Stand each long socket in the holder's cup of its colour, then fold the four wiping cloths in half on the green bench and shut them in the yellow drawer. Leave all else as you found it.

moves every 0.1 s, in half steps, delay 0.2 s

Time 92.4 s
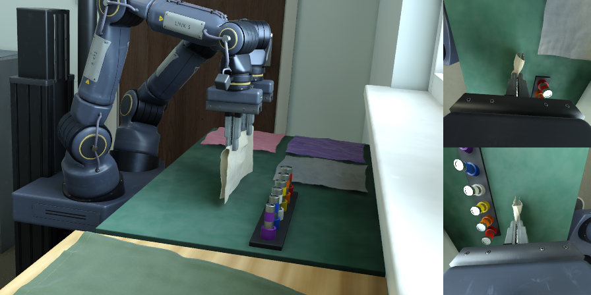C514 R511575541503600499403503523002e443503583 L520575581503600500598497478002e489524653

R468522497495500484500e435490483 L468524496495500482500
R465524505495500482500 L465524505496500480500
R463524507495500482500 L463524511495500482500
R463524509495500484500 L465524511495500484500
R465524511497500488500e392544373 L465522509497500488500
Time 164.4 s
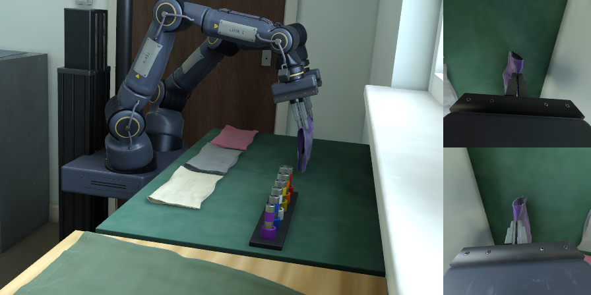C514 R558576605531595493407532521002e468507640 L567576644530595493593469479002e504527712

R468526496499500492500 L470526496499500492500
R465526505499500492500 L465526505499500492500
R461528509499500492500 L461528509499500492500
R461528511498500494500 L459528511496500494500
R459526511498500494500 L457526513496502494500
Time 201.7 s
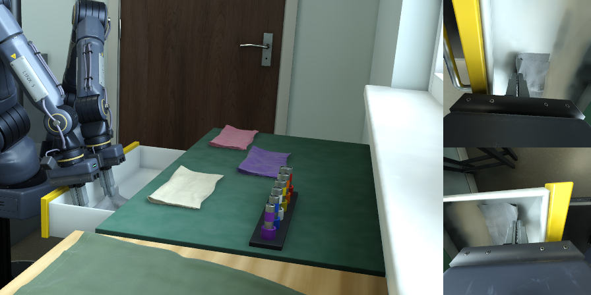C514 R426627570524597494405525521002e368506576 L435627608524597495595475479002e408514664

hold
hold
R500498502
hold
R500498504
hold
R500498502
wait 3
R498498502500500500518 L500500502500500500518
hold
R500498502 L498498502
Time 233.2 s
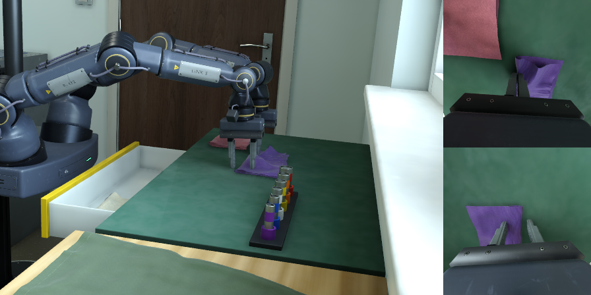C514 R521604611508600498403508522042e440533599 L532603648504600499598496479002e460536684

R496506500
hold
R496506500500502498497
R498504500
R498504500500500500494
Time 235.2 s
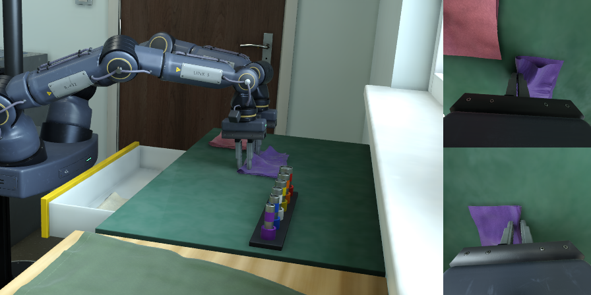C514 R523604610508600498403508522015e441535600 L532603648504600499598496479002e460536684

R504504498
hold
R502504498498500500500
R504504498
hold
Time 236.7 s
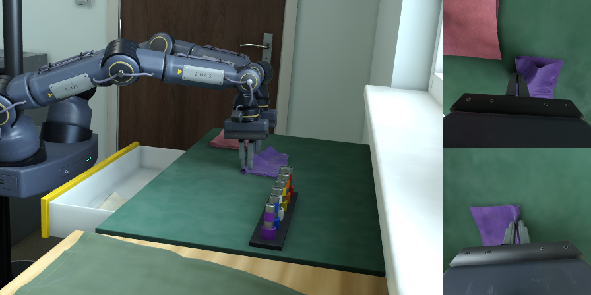C514 R524604610508600498403508522007e442537601 L532603648504600499598496479002e460536684

R496480502500500500495 L496480502500502498500
R494472502 L494472502
R492468503 L492468501498502496500
R490466503 L492466501
R488464503 L490464503500500496500
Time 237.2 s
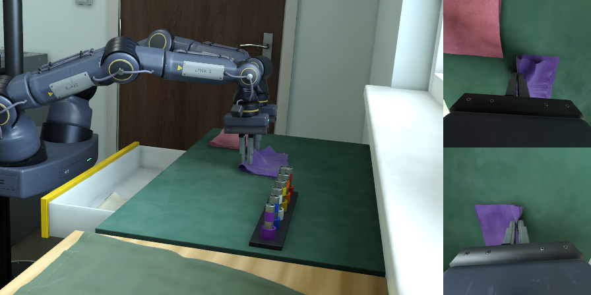C514 R524599610508600498403508522006e441535601 L531598648505600499597495478002e459532685

R488462503 L488464503
R488464505 L486464503498500498500
R485464507500500498500 L485466507498500498500
R483466509 L485464507498500496500
R485464507500498496500 L485464507
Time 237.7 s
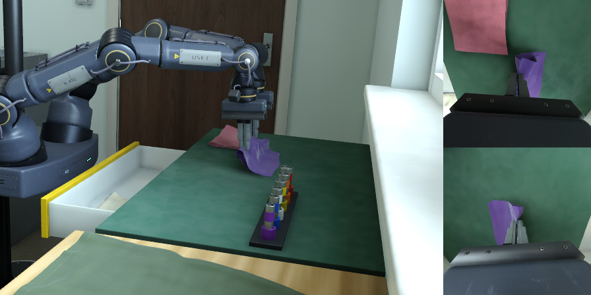C514 R521590611508600498403508522002e438529601 L529589649508600498597492478002e455524687

R485466507 L485466507500500498500
R485464507498500496500 L485466507500500496500
R485466507 L485466507
R483466507 L485466507498500498500
R483468507500500496500 L483468509498500498500
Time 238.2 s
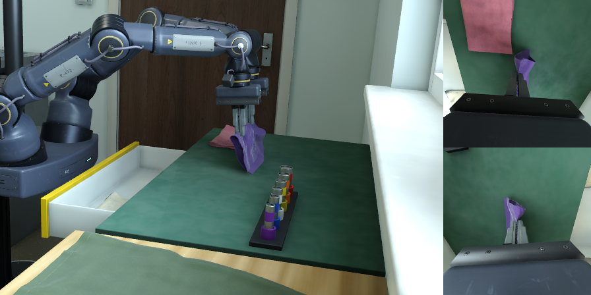C514 R518581613511599497403511522002e434521600 L525580650511599498597489478002e451517690

R481472509 L481472509500500496500
R479472508498500496500 L479474510500500496500
R477480510 L477480510
R473484514 L473484512
R469490514 L469490514
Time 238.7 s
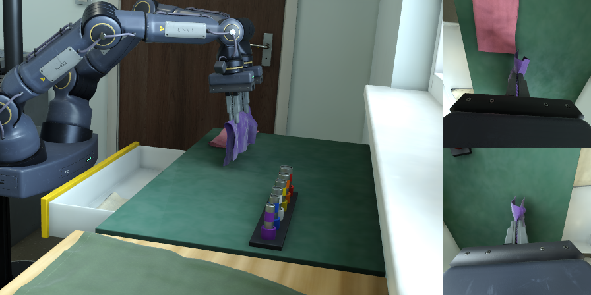C514 R513574616514599497403514521002e428514600 L521574653513599497597486478002e445510695

R467494513 L467494515
R465498515 L467498515
R465498515 L467498515
R467496515 L467498515
R469498514 L469498514
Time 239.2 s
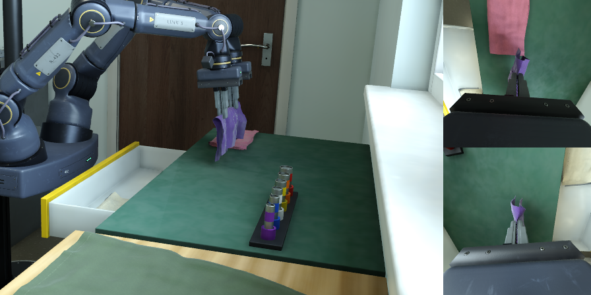C514 R505573619514599497403514521002e422508598 L513572657513599497597486478002e439503700

R473498512 L473498512
R479498508 L479498508
R483498507 L484498505
R490498503 L490498503
R494498502 L494498504
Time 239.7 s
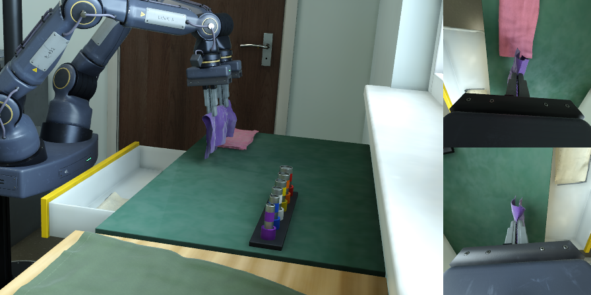C514 R499572622514599497403514521002e417504597 L507572659513599497597486478002e435499704

hold
hold
hold
hold
hold
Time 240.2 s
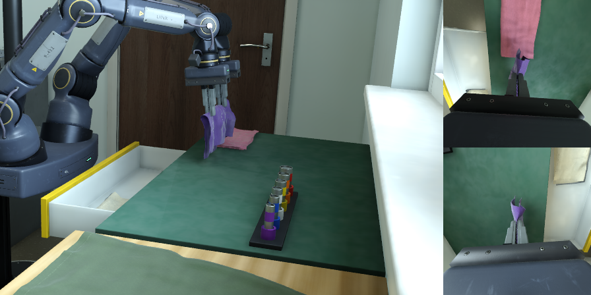C514 R498572623514599497403514521002e417504597 L506572660513599497597487478002e434499704

hold
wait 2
R494500502 L494498500
R490500503 L490500501
R486498505 L486498503
R484498505 L483498507
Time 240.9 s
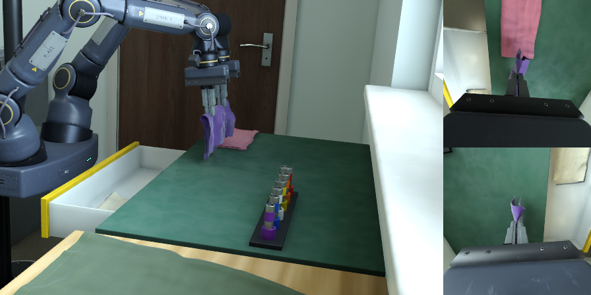C514 R497572623514599497403514522002e416503597 L505572660513599497597487478002e434499705

R477498506 L477498508
R473498508 L473500508
R469498510500500498500 L469498510498500498500
R465500511 L465500511
R461500513 L461498513500500498500
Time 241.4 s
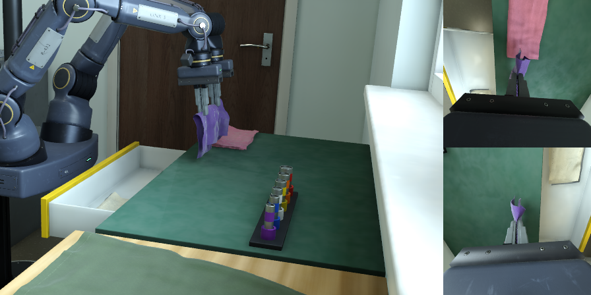C514 R492572625514599497403515521002e412500596 L500573662514599497597486478002e429496708

R459500513 L459500513
R457498513 L459500513
R455498514 L457500515
R457500515500500498500 L457498515500500498500
R457504513 L457502513
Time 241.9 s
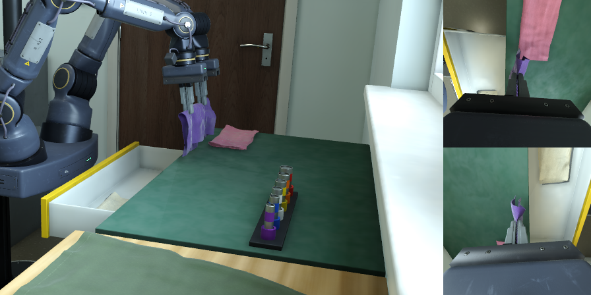C514 R481573628515599497404515522002e405496595 L489573665515599497596485478002e421492714

R463508511 L463508511
R469514510 L469516510
R475526508 L475526508
R480532504 L482534505
R486538503 L486538503500498502500
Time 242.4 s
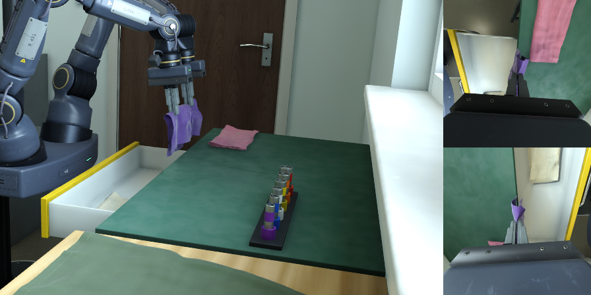C514 R472576631515599497404516521002e400493594 L480576668515599497596484478002e416490718

R488542503 L488542503
R490544501 L492542501498500498500
R494544500500500496500 L494544502498502494500
R496542500498500494500 L496542500498500494500
R496542500499500492500 L496542500498500494500
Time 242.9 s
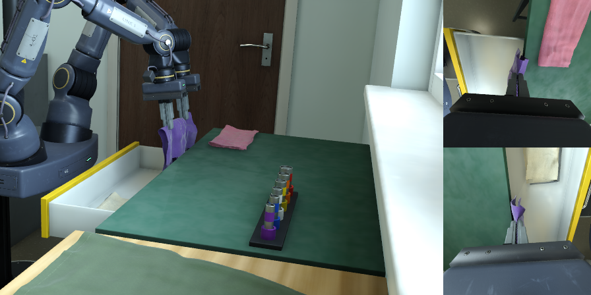C514 R470588632516599497404517521002e402494595 L478588669516599496596483478002e418491717

R498542500499500492500 L498542500499500492500
R498542500498500494500 L498542500499500492500
R496542502498500494500 L496540500498500494500
R492540501499500492500 L492540501498500494500
R486538503 L486536503
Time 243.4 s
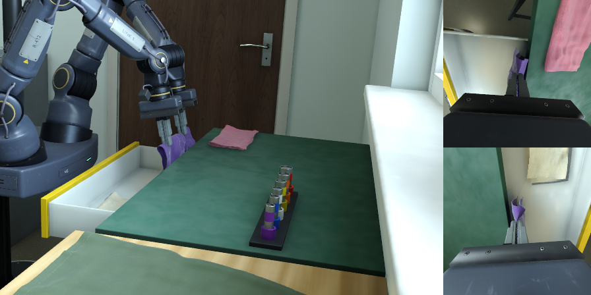C514 R469599632522597495405523521002e405495598 L478599669522597495595477479002e421492713

R480534504 L480534504498500498500
R475534506500500498500 L473534506498500498500
R469532506 L469532506
R467530505 L467528507500500498500
R465528507 L465528507
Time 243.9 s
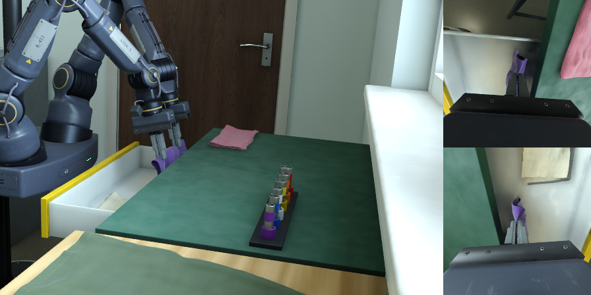C514 R464609633525597495406526521002e407496602 L472609670525597494594475479002e423492710

R465526507 L465526507
R463526507 L465526507
R463526509 L463526507
R463526509 L463526507
R463526507 L463526509
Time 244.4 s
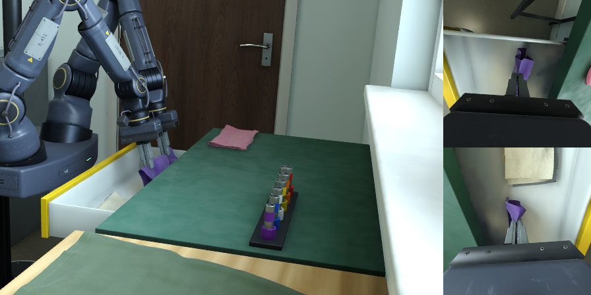C514 R455617635525597495406526521002e407496608 L463617672525597494594474479002e422492704

R463526507 L463526507
R465524507 L465524507
R469520506 L469522506
R473518506 L473520506
R477516506 L476516504
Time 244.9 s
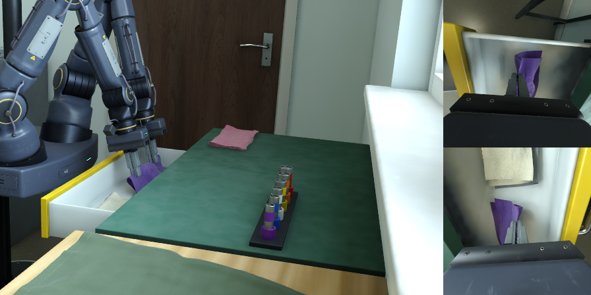C514 R446623637525597495406526521002e406496618 L455623674525597494594474479002e419492691

R482514505 L480512504
R484510503 L484510505
R488508503 L490508503
R490504501 L492504501
hold
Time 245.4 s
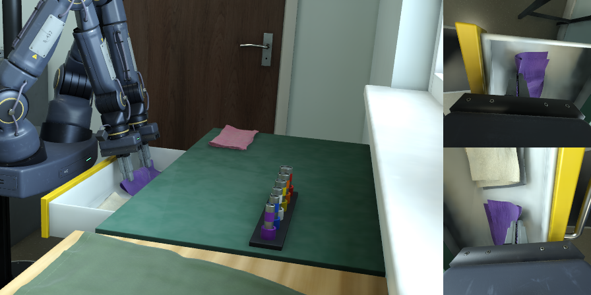C514 R442627638525597495406526521002e405497625 L450627675525597494594474479002e416494679

R498500500
hold
hold
L498500500
hold
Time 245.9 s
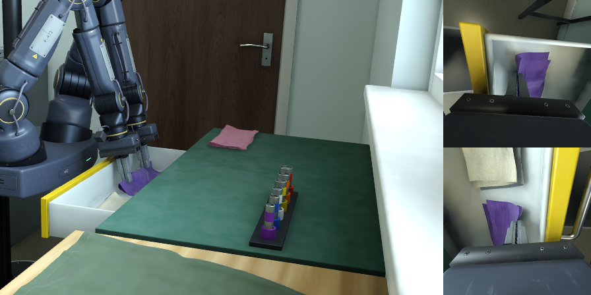C514 R441627638525597495406525521002e405497626 L450627675525597494594474479002e415495678

R498498500500500500518 L498500500500500500518
hold
hold
hold
hold
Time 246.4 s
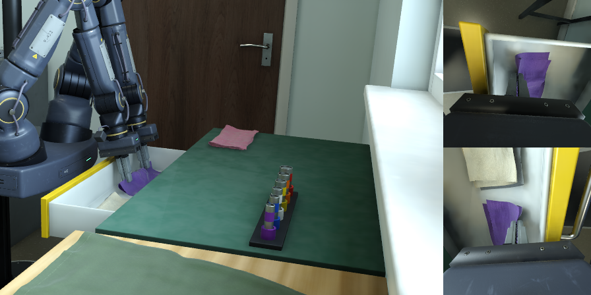C514 R441627638525597495406525521014e405497626 L450627675525597494594474479014e415495677

hold
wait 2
R498494500 L498492502
R498486500 L498486502
R496478500500500502500 L496478502502500502500
R496470500 L496470502
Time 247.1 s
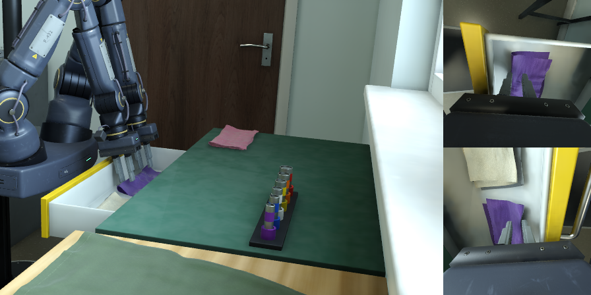C514 R441626638525597495406525521020e405496624 L450626675525597494594474479020e415494681

R498460502500500504500 L498460504502500504500
R498454502500500504503 L500454506502500504503
R504448502500500504500 L507446509502500504500
R511442507502500504506 L511442509502500504506
R521438512502500506500 L519440512502500506500
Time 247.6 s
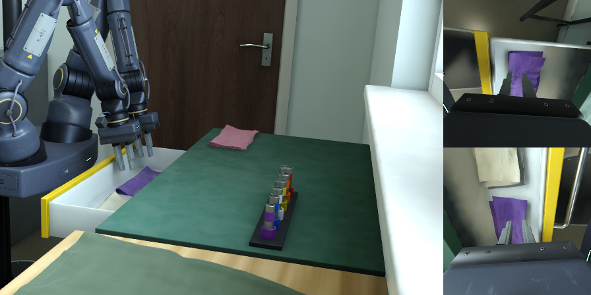C514 R441615638522597495405522521023e400492610 L450615676522597496595478479020e415489708

R527436514502500506504 L527436512502500506504
R529438514502500506500 L529436514502500506500
R531440514502500506503 L531438516502500506503
R537446519 L536446521
R540458525500500504500 L540460523500500504500
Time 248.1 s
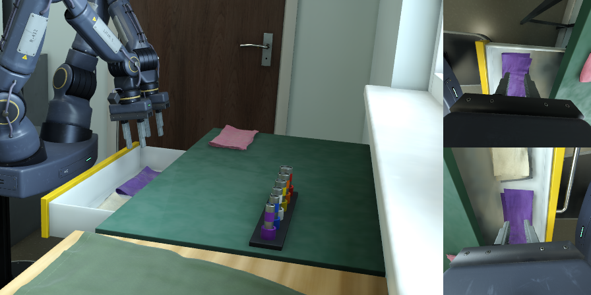C514 R449599642516599496404517521033e397491601 L457599680516599497596483479033e407488723

R548474532 L546474530
R555484536502500502503 L555484536502500502503
R555492538 L557492539502500502500
R557494539500500502500 L559494541
R559494541500500502500 L559494541
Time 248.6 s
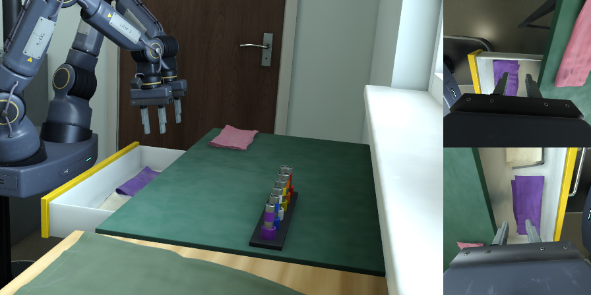C514 R462592650514599497403514522036e405495605 L470592688513599497597486478036e409489725

R559494541502500502503 L557494541502500502500
R557494541 L557494541
R559494541 L559494541502500502504
R559494541500500500500 L559492541
R557494541500500502500 L559492541500500500505
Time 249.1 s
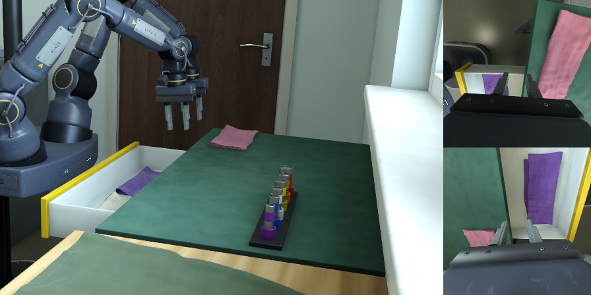C514 R478591661511599497403512522039e417503615 L486591699511599498597489478036e417492724

R559494541 L559494541500500502500e539516491
R557494539502500500504 L555496538
R553498536502500500500 L553498534
R548504532 L548502532502500500500
R536514525500500502500 L536512525
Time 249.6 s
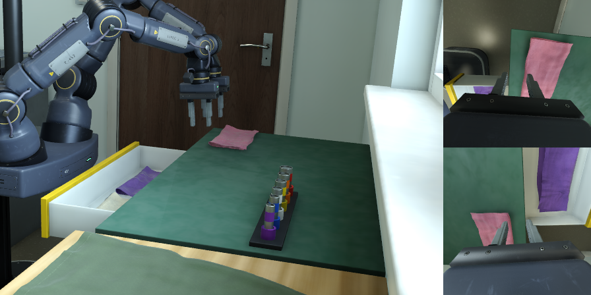C514 R494590672509600498403510522043e428516626 L502590710510600498597490478041e427496723

R525524516 L525524516
R515528509 L515530509500498502500
R510526505 L510526505
R506522502 L504520502
R504516502 L502514502
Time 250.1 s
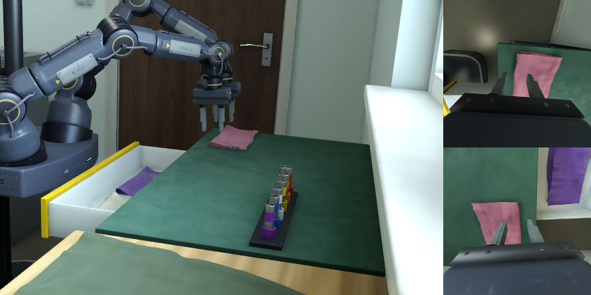C514 R501596677508600497403509521043e433526632 L509596715508600498597492479041e435501722

L500506502
R498500500502500500500 L500500500
hold
hold
hold
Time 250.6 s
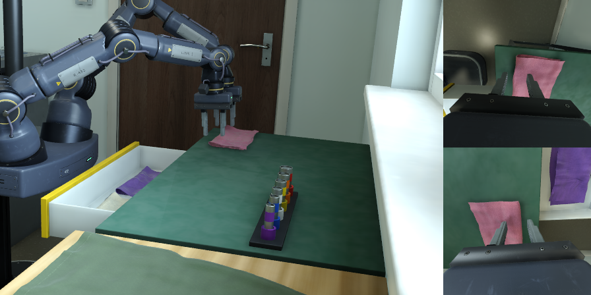C514 R501598677508600498403508522043e434527633 L510598715508600498597492479041e436502722

hold
hold
L498496498
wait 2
L498498498
hold
R498504498 L498504498
R498514498 L498514498
R498522498 L498520498500502500500
R498522498 L496522498
R498520498 L496520500
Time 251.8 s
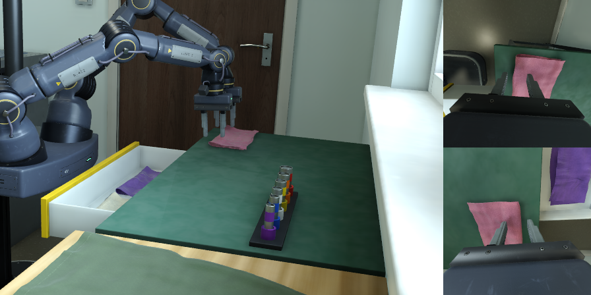C514 R501601677508600498403508522043e434528632 L510600715508600498597492479041e437503722

R498518498 L498518500
R498512498 L498514500
R498512498 L498512498
R498510498 L498508498
R498508498 L498506498
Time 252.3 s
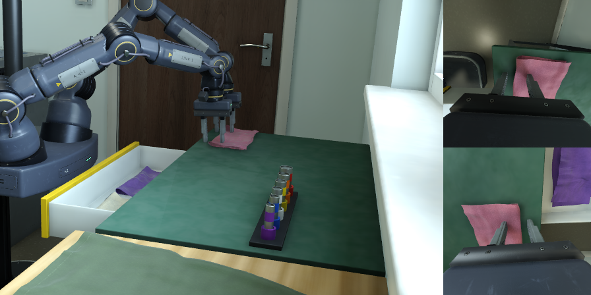C514 R501604677508600499403508522043e435529632 L510604715508600498597492478041e439504722

R498506498 L498504498
R498504498
R498504498498500500496 L498502498500500498497
R498502498
R498502498500500498493
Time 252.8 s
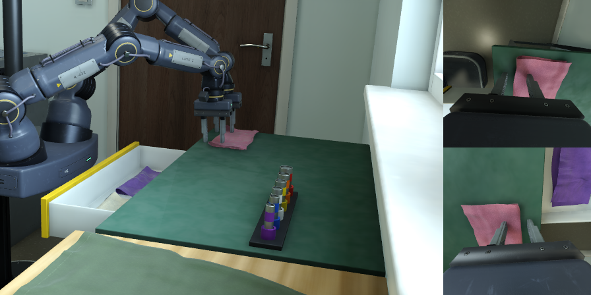C514 R501604677507600498403507522043e435529633 L510604715507600499597492478042e439504722

hold
L500500498500500498497
hold
hold
L500502498
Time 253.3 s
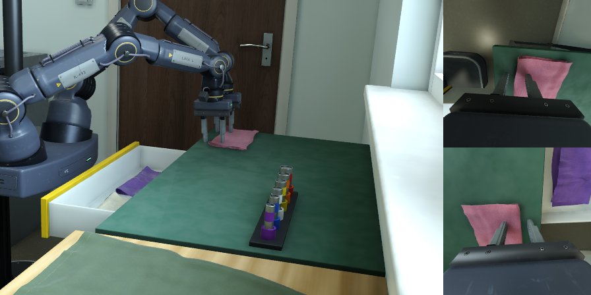C514 R501604677508600498403508522043e435529632 L509604715507600499597493478037e438504722

hold
hold
R502504496500500500495 L502502498500500498495
R504504496
R506502496498500498496 L504502496500500498491
hold
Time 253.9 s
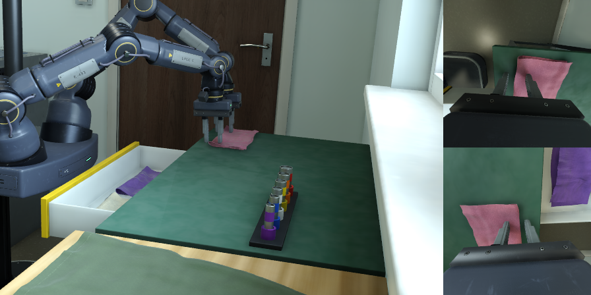C514 R501604677506600499403506522033e435530633 L509604715507600499597493477036e439504722

R504502498500500498495 L504502496500498498495
R506504498 L506502496
R506504498500500498496 L504502496500500498496
L504502496
R506502496498502498495 L504502496498500498495
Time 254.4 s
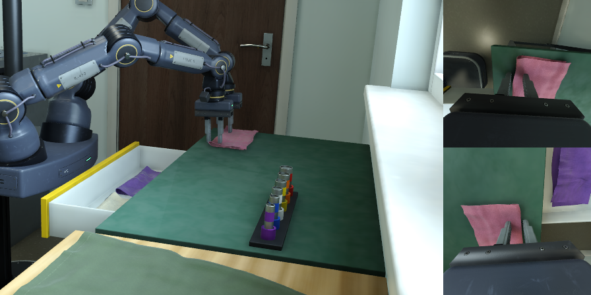C514 R502604677506600499403507522022e436531633 L510604715507600499597493478022e439505722

L506502496
R504502498500500498495 L504500496500500500496
R506502498 L504502496
R504502496500500498492 L502502498500500498493
R504502496500500498492 L502502498500500498493
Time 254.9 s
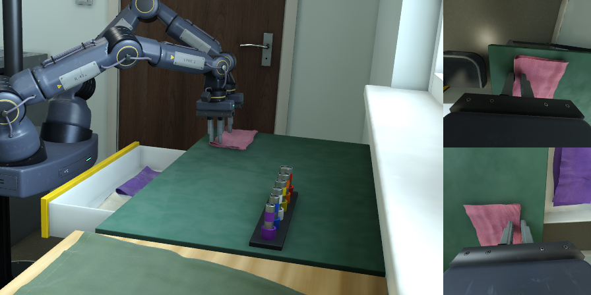C514 R503604677507600498403507522015e436532633 L511604714507600499597493478014e440505721

L504502498
R506504494 L506502496
R506504494
R506504494 L504502498
L504502498
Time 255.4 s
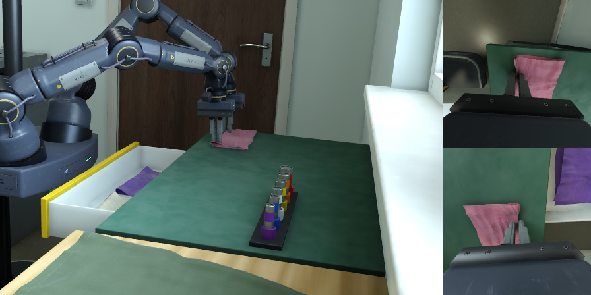C514 R504604677507600499403508522007e436532634 L512604714508600499597492477007e440506721

hold
hold
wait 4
R502502496 L500500500
R502500496 L500496500
R500494496 L500492500
